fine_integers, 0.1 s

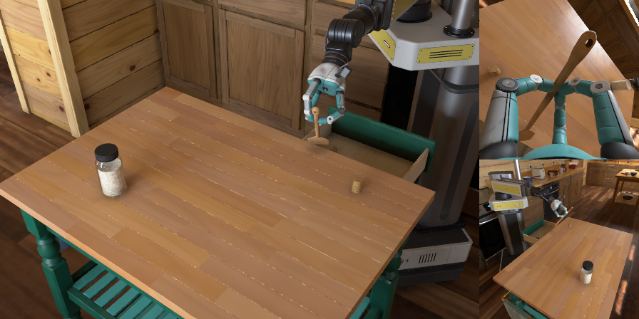R 483 504 1073, 46 63 -63, 85 -51 12, 4, tips 0 -17 131, 5 4 132, -5 5 132. Camera 799 1568 1791, -10 -79 -60, -99 14 -2
48286,50418,107315,-21948,-13336,-11355,444,0,-1675,13137,545,449,13175,-512,457,13158

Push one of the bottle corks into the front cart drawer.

47054,53105,109304,-20675,-13113,-11979,1075,0,180,11789,-1633,-904,10775,1642,-912,10760
